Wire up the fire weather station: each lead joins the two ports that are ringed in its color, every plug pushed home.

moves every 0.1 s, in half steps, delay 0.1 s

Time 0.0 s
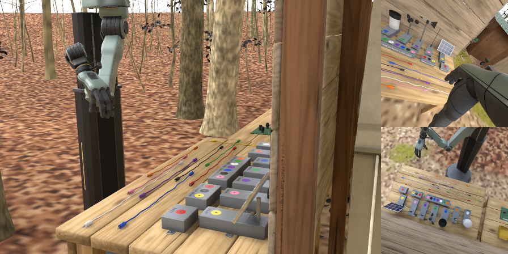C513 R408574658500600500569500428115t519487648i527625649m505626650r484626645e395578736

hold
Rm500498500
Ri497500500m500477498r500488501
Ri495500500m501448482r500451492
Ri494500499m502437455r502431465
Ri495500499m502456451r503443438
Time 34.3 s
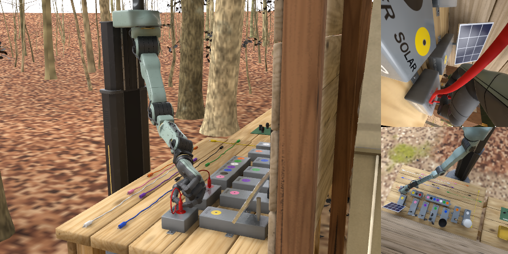C513 R489637564452553430581498442001t522541629i524567631m508554576r486552567e467587701

R498502500504502485500t501508496i502492495m500500501r500500501
R496504501506502473500t502512495i503488493
R496506499507500469500t503515493i503485491
R498506498507500469500t503517491i502483489
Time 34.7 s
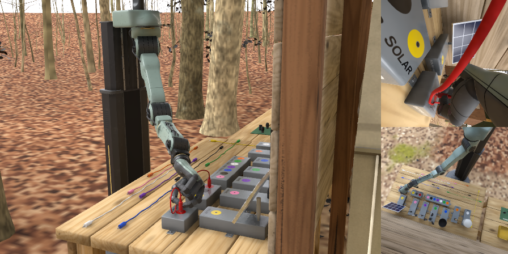C513 R489638565459561432580488441000t521541629i527567632m508554577r486552568e465587701

R500508498505502481500t504520490i503481487m500500499r500500499
R502508500t505522488i505478485
R502514500500500498500t505524486i505476482
R502520500t506525485i506475481
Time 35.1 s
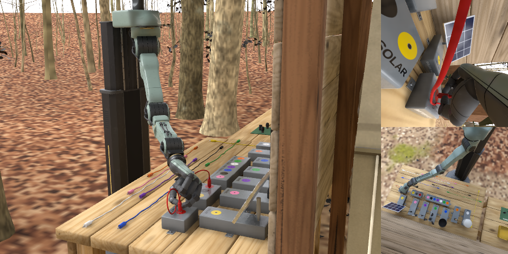C513 R488638565466567434577481440000t520541628i524567632m508554576r486552568e463587700

R502522500
R502522500
R502526500
R502530500
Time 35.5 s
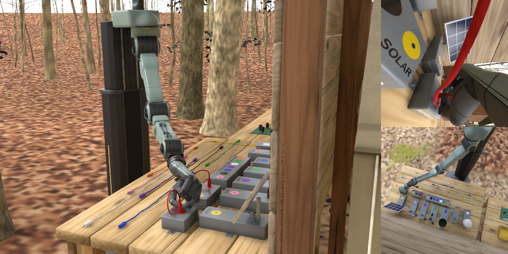C513 R488640564466566433577479440000t520542628i524568632m508554576r486552567e463587700

R500530500
hold
hold
R500516500t505523488i505477483m500500501r500500501
R500506502500500500500t504511495i503489491m500499506r500498505
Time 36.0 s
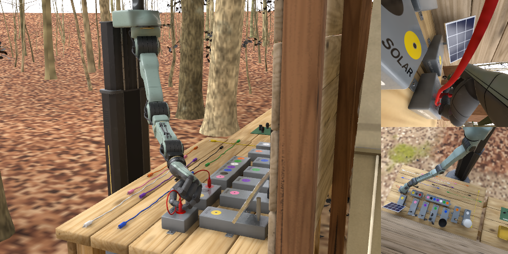C513 R488640564466566433577479440000t520542627i524568632m508554576r486552567e463587700

R500504500t503497501i500505497m500499510r501497508
R500502502t502501501i499502498m500501509r500499506
R507494509504500497500t502497502i499505500m500500507r500499507
R513484518511500492500t500494501i498507501m500499504r500499507
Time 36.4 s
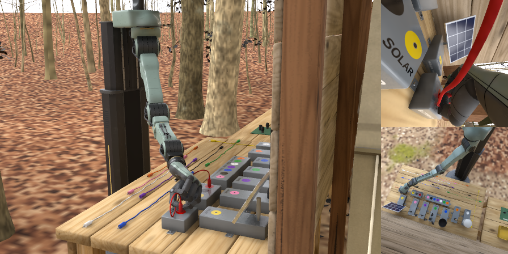C513 R488640565466567433577479440001t522541628i525570630m508553585r487549575e463588701

R519472529517500489500t500491500i499509500m500500502r500499504
R527462540518500487500t500490500i499510500m500500501
R536452551515500490500t500490500i499510500
R541446556513500492500t499489502i498510501
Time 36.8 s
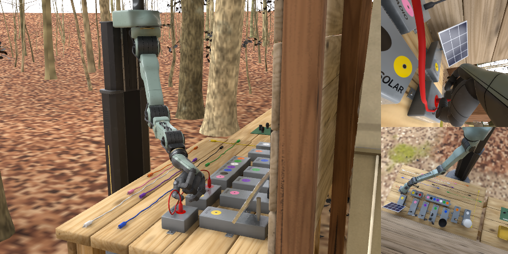C513 R493635571472575441576480438015t522533629i523580631m508553589r486548580e463591705

R529432544515500492500t498489507i497510507
R512416526519498491500t497489512i497508511
R502408526523496490500t496492514i498508513
R500408536526494488500t498496508i499505508
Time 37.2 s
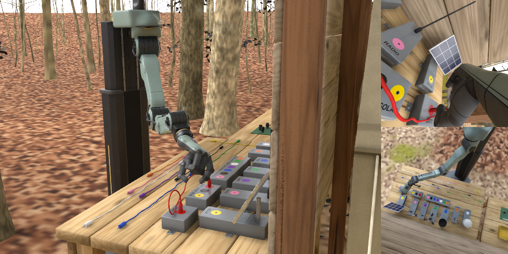C513 R500621581478583449575481437036t520518637i520594638m508553590r486548580e464594707

R502416550526494488500t499498504
R501422559526494488500t501499501
R499434571526494488500
R498446577526494488500t501499500
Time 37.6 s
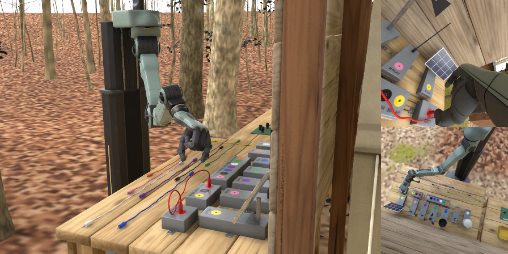C513 R500605590487592462576485437043t518514645i519599646m508553590r486548580e463590703

R497462585528494487500t499499500
R496474590528492487500
R496490594526490488500
R496504594526492488500
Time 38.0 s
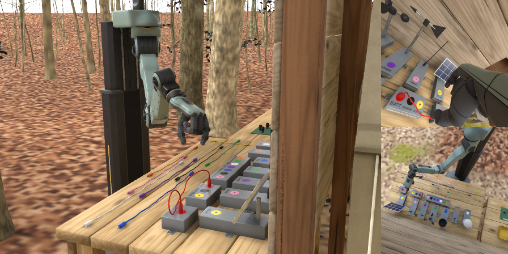C513 R501594612499598482579490439044t518513646i519599646m508553590r486548580e460591704

R494518592526492488500
R496528590526490488500
R495538588528490487500
R495546584526490488500t501500499i500498497
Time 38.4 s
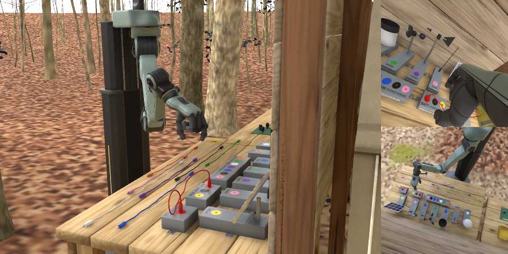C513 R501597633509600500582492443044t518513646i519599646m508553590r486548580e457598711

R494556578526488488500t502504493i501495491
R495562574526488488500t503508487i502493487
R497568569524488488500t503510485i503492488
R496574565524488488500t502510490i502491493
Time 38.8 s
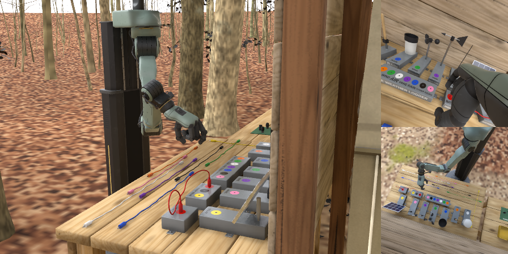C513 R500608651518597519586495449036t520518638i520593637m508553590r486548580e453605722

R497578559524488488500t501510496i501491498
R496582553522488486500t500508499i500495500
R497586545522486486500i500495500
R498586537522486488500t500503500i500497500
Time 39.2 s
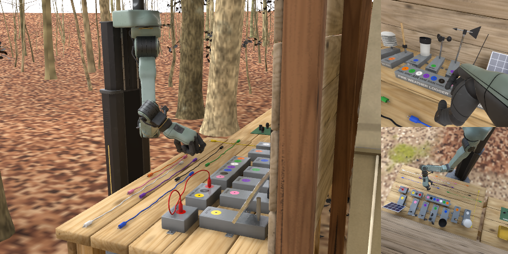C513 R500625666524590537590494456018t522530629i523582631m508553590r486548580e450610733

R497574523517490491500t500497499i500498499m500500499r500500499
R498558512509494495500t500497500i500499500m499500500
R499530504504498497500t500501500
Rt501500500i500499500
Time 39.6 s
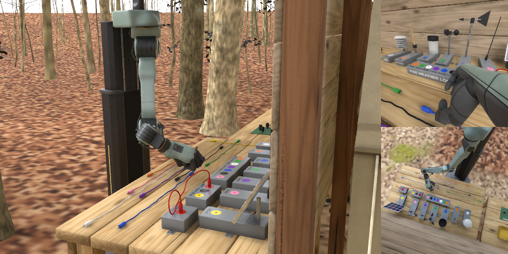C513 R500641672527582550592492463017t522530628i523579630m508553589r486548580e449612735

Rt501503499i501496499m500500497r500501498
Rt500502500i500501500m501500500r500500501
R500502502t500502500i500499500r500500501
R500506510i500502501m500500502
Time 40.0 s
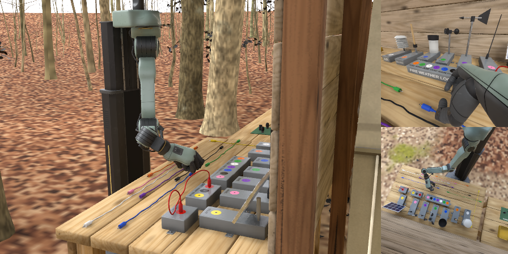C513 R500642672528582551592492463013t523533628i524577630m508552588r486549579e449612735

R499512518i500501500
R497520533
R495528543500498500500
R497530543
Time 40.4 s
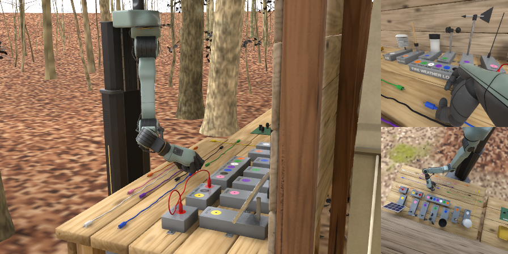C513 R500645676527582551592492463013t523534628i523579630m508552589r486548580e449613740

R497530535
R499526522
R502520512
R503516506
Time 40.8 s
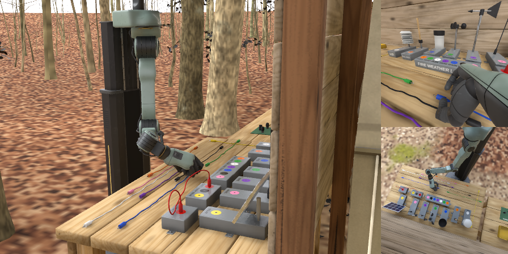C513 R499651684527582551593492463013t523534628i523579630m508552590r486548580e448615747

R503510504t500501500i500499500
R500506502t500504500i500495500
R500506500
Rt500503500i501495500
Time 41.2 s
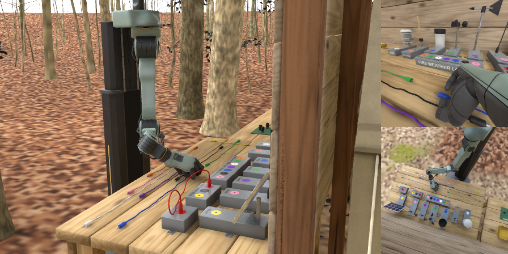C513 R500654685527582551593492463012t523534628i523579630m508552590r486548580e448616748

Rt500502500i501495500
Ri500495500
Rt499502500i500495500
Rt499503500i500495500
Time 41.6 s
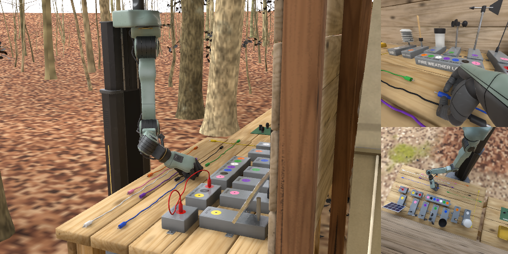C513 R499654685527582551593492463004t523538628i524571630m508552590r486548580e448616748

Rt500503500i501495500
Rt500501500i500498500
R500498500t501503499i501496498m500500499r500500499
R500494500t500508497i501493496m500500496r500500496
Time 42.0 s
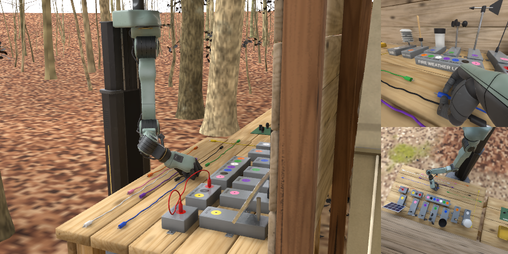C513 R499654685527582551593492463001t522540629i525567631m508552589r486548580e448616748

R500486500t501511495i502490494
R500474500m500500496r500500496
R500468500t501507497i502493496m500500496r500500497
R500478502t501505498i501495497m500500496r500500497
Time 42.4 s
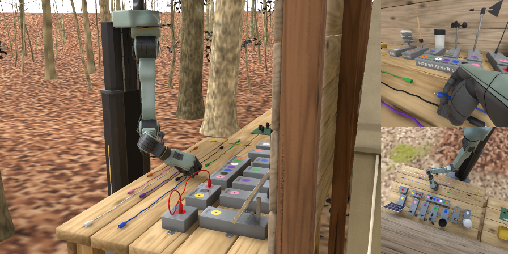C513 R499651685527582551593492463000t522541629i525567631m508553585r486548576e448616748

Rm500500496r500501497
R500500500m500500496r500501497
Rm500500496r500501497
R500496500498500502500
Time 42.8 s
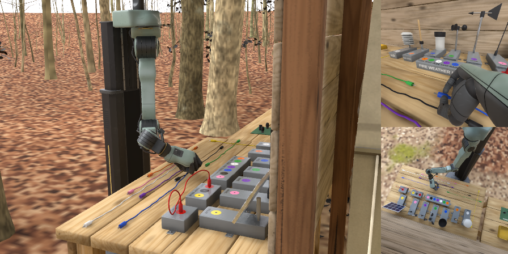C513 R499648685527582551593492463000t522541629i525567631m508553580r486549571e448616748

R506478497483500507500m500501498r500501498
R513458492467500511500
R524450486456500515500m500501499r500501498
R534452483450498518500r500501499
